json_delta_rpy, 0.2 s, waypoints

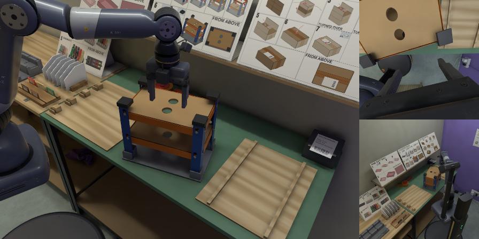R 529 -257 342, 0 0 -100, 60 -80 0, 90. Base. Camera 176 -864 817, 43 66 -62, 84 -54 2

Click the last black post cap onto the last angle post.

{"done": true}
